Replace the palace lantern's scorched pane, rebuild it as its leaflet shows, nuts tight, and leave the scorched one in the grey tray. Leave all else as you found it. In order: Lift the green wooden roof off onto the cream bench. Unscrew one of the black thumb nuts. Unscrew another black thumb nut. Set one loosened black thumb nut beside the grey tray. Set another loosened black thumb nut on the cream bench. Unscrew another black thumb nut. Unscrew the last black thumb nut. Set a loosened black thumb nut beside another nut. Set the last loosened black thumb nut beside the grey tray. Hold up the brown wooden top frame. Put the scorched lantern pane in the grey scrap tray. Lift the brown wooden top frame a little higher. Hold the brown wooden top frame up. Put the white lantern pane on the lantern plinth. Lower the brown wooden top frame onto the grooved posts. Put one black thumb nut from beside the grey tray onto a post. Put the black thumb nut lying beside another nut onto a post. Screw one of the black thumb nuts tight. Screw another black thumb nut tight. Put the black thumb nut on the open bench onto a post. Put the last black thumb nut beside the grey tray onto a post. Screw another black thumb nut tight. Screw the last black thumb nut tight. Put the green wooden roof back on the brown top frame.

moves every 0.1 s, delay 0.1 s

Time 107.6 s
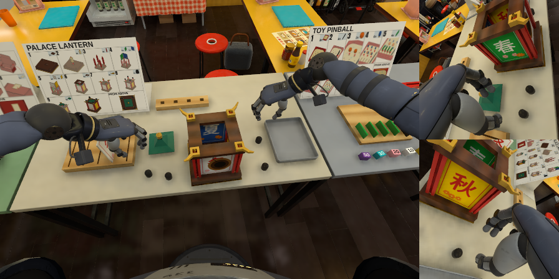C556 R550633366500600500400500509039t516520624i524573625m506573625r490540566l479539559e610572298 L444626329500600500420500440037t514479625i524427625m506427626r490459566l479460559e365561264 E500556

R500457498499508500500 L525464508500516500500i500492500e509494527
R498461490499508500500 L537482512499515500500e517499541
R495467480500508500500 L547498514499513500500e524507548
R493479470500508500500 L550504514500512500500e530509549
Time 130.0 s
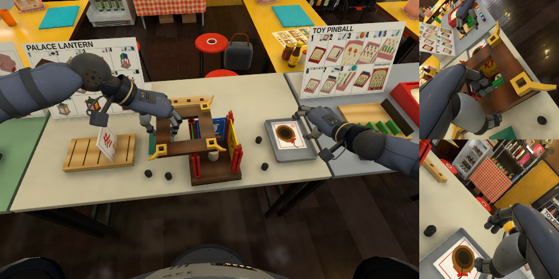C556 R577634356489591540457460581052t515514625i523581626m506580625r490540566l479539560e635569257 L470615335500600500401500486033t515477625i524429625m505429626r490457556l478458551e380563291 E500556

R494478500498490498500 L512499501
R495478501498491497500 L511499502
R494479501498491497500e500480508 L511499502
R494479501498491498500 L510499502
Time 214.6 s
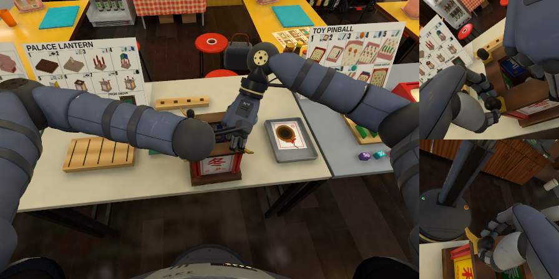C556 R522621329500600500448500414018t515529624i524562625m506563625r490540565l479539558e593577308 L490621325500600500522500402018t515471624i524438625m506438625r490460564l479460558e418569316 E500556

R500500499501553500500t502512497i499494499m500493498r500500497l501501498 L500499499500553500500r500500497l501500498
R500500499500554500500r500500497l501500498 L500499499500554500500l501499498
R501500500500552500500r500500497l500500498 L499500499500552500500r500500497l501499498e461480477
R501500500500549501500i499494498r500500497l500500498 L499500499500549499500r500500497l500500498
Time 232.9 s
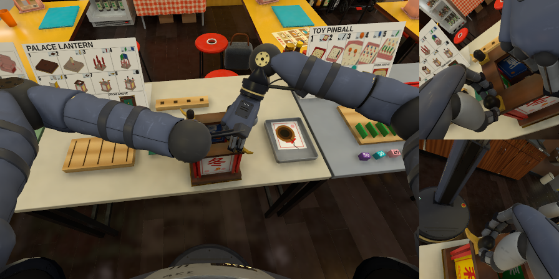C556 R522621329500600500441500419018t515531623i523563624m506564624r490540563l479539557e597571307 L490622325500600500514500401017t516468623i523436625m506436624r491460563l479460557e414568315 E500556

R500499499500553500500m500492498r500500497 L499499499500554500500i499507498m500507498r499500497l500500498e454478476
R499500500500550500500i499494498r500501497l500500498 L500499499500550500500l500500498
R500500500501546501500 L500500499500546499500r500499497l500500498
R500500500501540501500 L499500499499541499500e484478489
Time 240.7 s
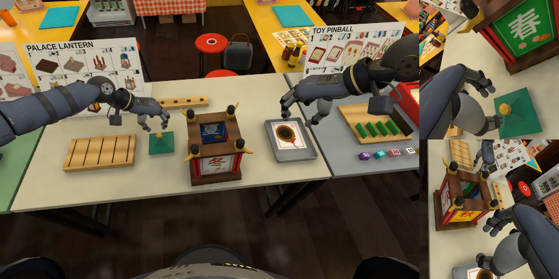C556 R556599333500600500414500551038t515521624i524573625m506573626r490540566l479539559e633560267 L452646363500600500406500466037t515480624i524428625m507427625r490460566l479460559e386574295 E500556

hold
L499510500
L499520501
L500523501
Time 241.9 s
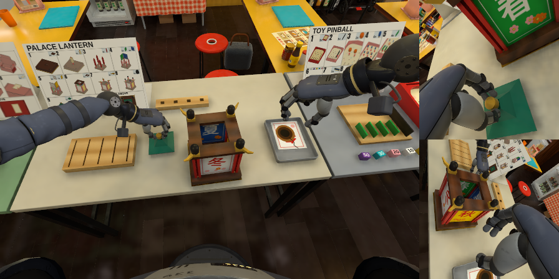C556 R556599333500600500414500551038t515521624i524573625m506573626r490540566l479539559e633560267 L452660363500600500406500466020t515471624i524436625m507436625r490460566l479460559e390581296 E500556

Lt501488497i499507499m499507498
Lr500500497
Lt500492498i500504499m500504499r500500497l501500498
L500497500t500494499i500503499m500503499l501499498e499495502
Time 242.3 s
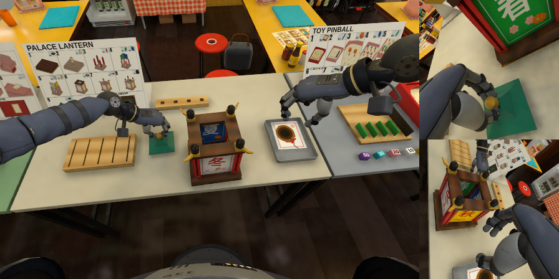C556 R556599333500600500414500551038t515521624i524573625m506573626r490540566l479539559e633560267 L452660363500600500406500466015t515468624i524438625m506438625r490460562l479460556e390581296 E500556

L500487500r500500497l500499498
L500474500r500500497l500500498
L499461499t500493498l500500498
L500452499t500492498i499504499r500499498l500499498
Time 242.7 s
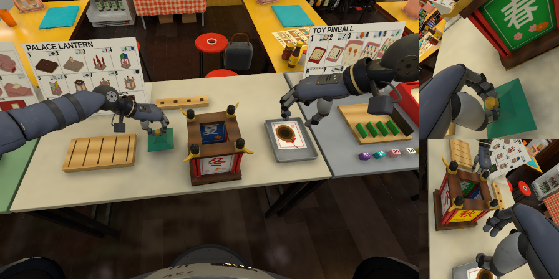C556 R556599333500600500414500551038t515521624i524573625m506573626r490540566l479539559e633560267 L452652363500600500406500466016t515469624i524438625m506438625r491460559l479460554e388577296 E500556

L500448500t501491497m500504498l500499498e490473499
L500448500t501490497m500505498r499499499
L500448500t501489497i499506498m500506498r499499499l500499499
L500449500
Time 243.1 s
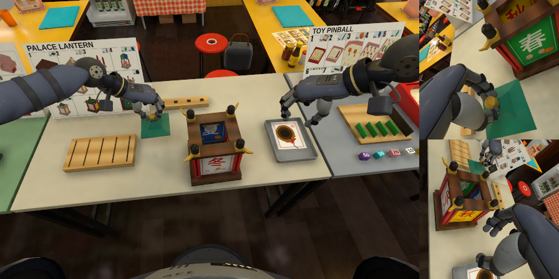C556 R556600333500600500414500551038t515521624i524573625m506573626r490540566l479539559e633560267 L452627363500600500406500466015t515468624i524438625m506438625r490459557l478459552e383565294 E500556

L499448500t500490497r500499499
L500449499e497477500
L508452496
L519458492r500499499
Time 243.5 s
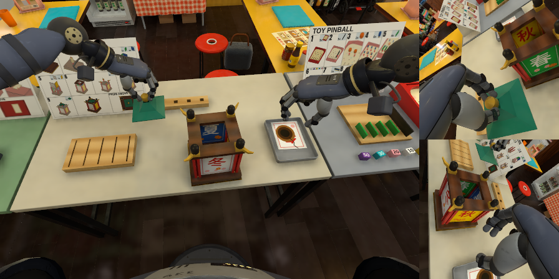C556 R556599333500600500414500551038t515521624i524573625m506573626r490540566l479539559e633560267 L452606363500600500406500466015t515468624i524439625m506438625r490458556l478458551e381557294 E500556

L534474488
L544489484
L548497482e515494515
L548499482e518493517
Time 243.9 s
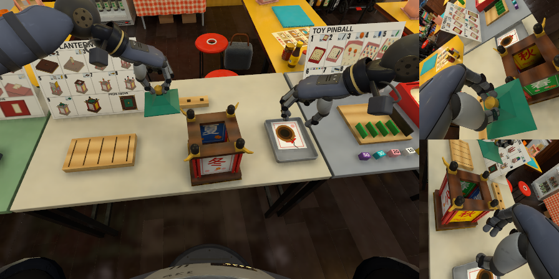C556 R556599333500600500414500551038t515521624i524573625m506573626r490540566l479539559e633560267 L468597357500600500406500466015t515468624i524439625m506438625r490457556l478458551e384552297 E500556

R500500499 L548500482e519494517
L548500481e522494518
L548499482
L545501483
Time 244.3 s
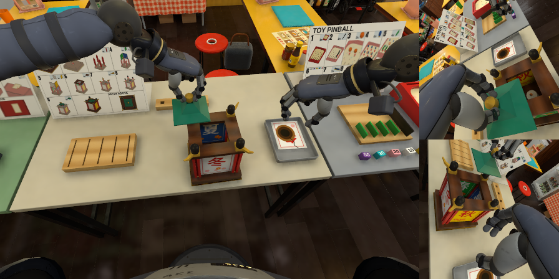C556 R556599333500600500414500551038t515521624i524573625m506573626r490540566l479539559e633560267 L492596347500600500406500466015t515468624i524439625m506438625r490457556l478458551e397548308 E500556

L535505486
L522511491
L510517495
L503520498
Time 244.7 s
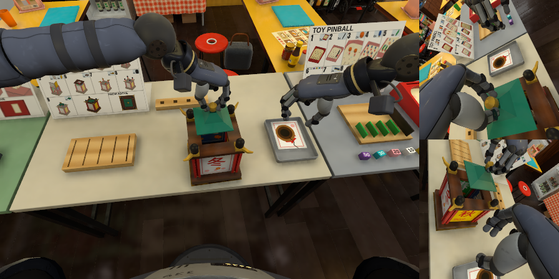C556 R555599333500600500414500551038t515521624i524573625m506573626r490540566l479539559e633560267 L503601343500600500406500466015t515468624i524439625m506438625r490457556l478458551e404550312 E500556

L500520500
L500517500e500505500
L500510500
hold
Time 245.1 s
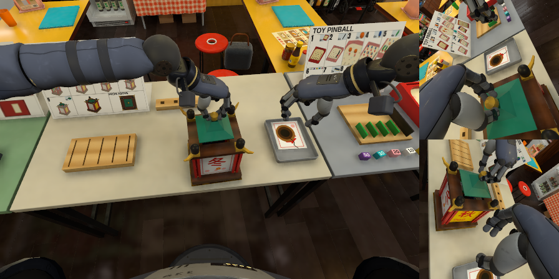C556 R556599333500600500414500551038t515521624i524573625m506573626r490540566l479539559e633560267 L503609343500600500406500466015t515468624i524439625m506438625r490457556l478458551e404553312 E500556

hold
hold
L500502500
L500505500501501500500
L500507500
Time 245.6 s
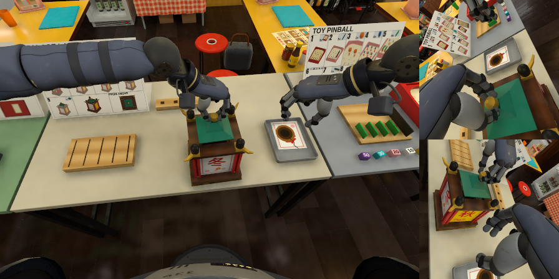C556 R556599333500600500414500551038t515521624i524573625m506573626r490540566l479539559e633560267 L503610343500600500406500466015t515468624i524439625m506438625r490457556l478458551e404554312 E500556

L500507500
L500507500
L500507500
L500507500
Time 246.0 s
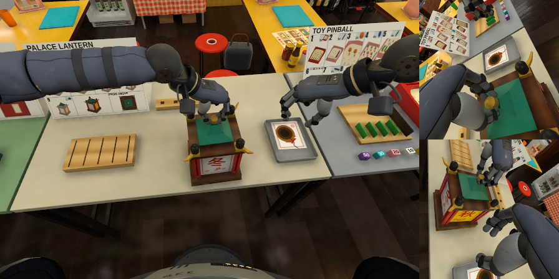C556 R556599333500600500414500551038t515521624i524573625m506573626r490540566l479539559e633560267 L503613343500600501406500467015t515468624i524439625m506438625r490457556l478458551e404556312 E500556

L500506500
hold
hold
L500500499
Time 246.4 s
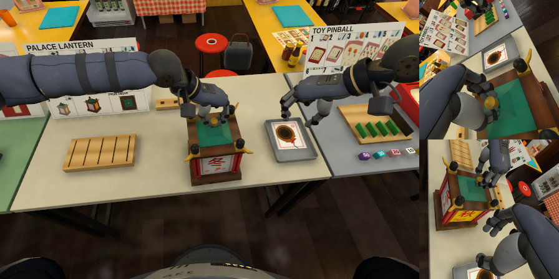C556 R556599333500600500414500551038t515521624i524573625m506573626r490540566l479539559e633560267 L503615343500600501406500467015t515468624i524439625m506438625r490457556l478458551e405557312 E500556

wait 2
L500500500500501500500t500493498i499504499m500504498
Lt500498500i500501500m500501500
Lt500501500i500499500m500499500
L500499500t500502500i500497500m500497500
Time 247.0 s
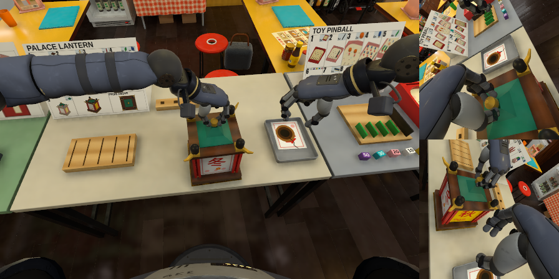C556 R556599333500600500414500551038t515521624i524573625m506573626r490540566l479539559e633560267 L503615343500600501405500468016t515469624i524438625m506438625r490457556l478458551e405557312 E500556

L499492500t500503500i500496500m500496500
L500484500t500499500i500501500m500501500
L500478500t500505500i500495500m500495500r500501502l500501501
L498474499t500514500i500487500m500487500r500501504l500502503
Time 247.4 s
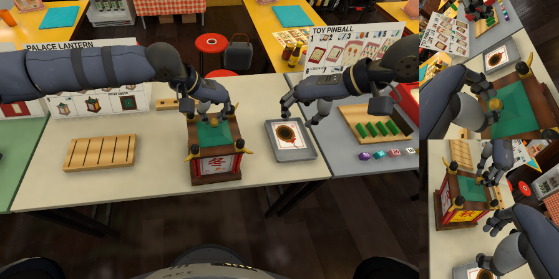C556 R556599333500600500414500551038t515521624i524573625m506573626r490540566l479539559e633560267 L503609343500600501405500468020t515471624i524436625m506435625r490458556l478458551e404554312 E500556

L489470494500499500500t500521500i500479500m500479500l501502506
L479471489500497500500r500501506l500501504e479482487
L469481483500496500500e470488480
L460492479499496500500r500500503l500500502e464496473
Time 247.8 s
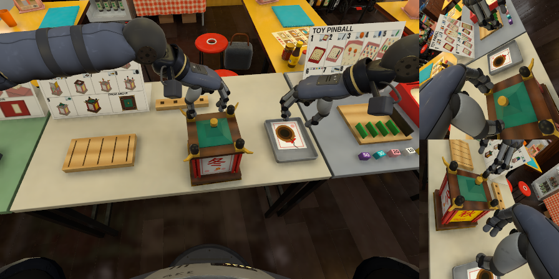C556 R555600333499600500414500551038t515521624i524573625m506573626r490540566l479539559e633560267 L494598339500600501407500464060t515491624i524415625m506415625r490459563l478460556e395548307 E500556

L457498478499495500500r500500502e462499468
L458500479499495500500r500500502e464499465
L459500479499496500500l500500501
L459499478499496500500r500500502
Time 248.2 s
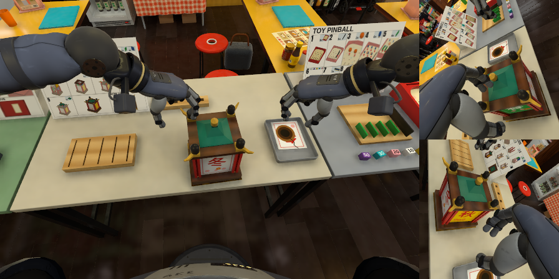C556 R556599333500600500414500551038t515521624i524573625m506573626r490540566l479539559e633560267 L476597329501600501409501458062t515492624i524415625m506415625r490459565l478460558e379548291 E500556

L459499478499495501500
L460499480500495501500
L469500484500497500500l501501501
L479500488499498500500
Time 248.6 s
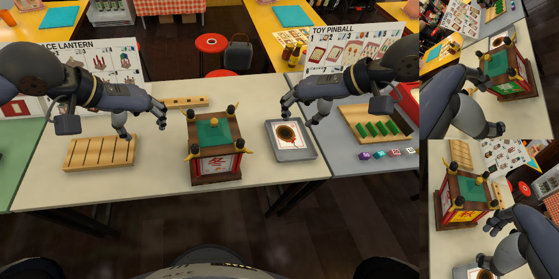C556 R556599333500600500414500551038t515521624i524573625m506573626r490540566l479539559e633560267 L459596321501600501412501452062t515492624i524415625m506415625r490459566l478460559e367550272 E500556

L490500495
hold
L500500501
hold
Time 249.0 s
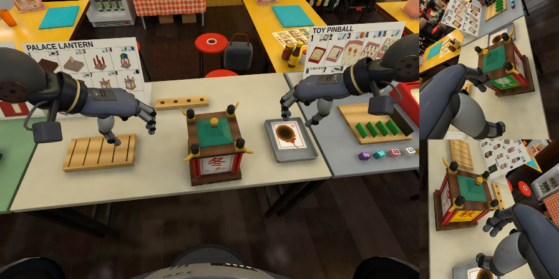C556 R556599333500600500414500551038t515521624i524573625m506573626r490540566l479539559e633560267 L456597319500600500413500451062t515492624i524415625m506415625r490459566l479461560e366550268 E500556

R499500500
hold
hold
hold
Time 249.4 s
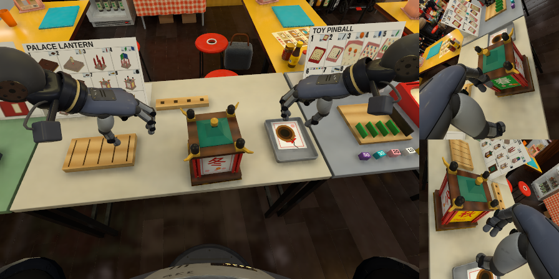C556 R555599333500600500414500551038t515521624i524573625m506573626r490540566l479539559e633560267 L456596319500600500413500451062t515492624i524415625m506415625r490459566l479461560e366550268 E500556

hold
hold
hold
hold
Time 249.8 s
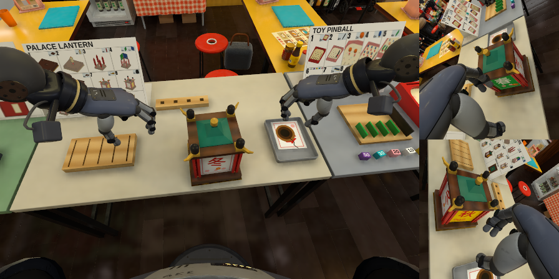C556 R555599333500600500414500551038t515521624i524573625m506573626r490540566l479539559e633560267 L456596319500600500413500451062t515492624i524415625m506415625r490459566l479461560e366550268 E500556

hold
hold
hold
hold
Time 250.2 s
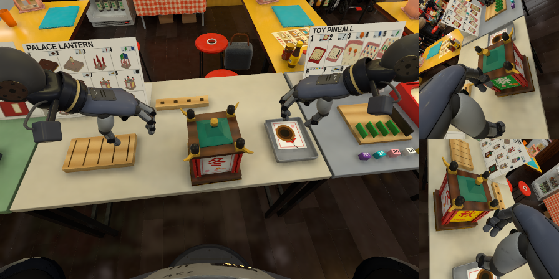C556 R555599333500600500414500551038t515521624i524573625m506573626r490540566l479539559e633560267 L456596319500600500413500451062t515492624i524415625m506415625r490459566l479461560e366550268 E500556

done
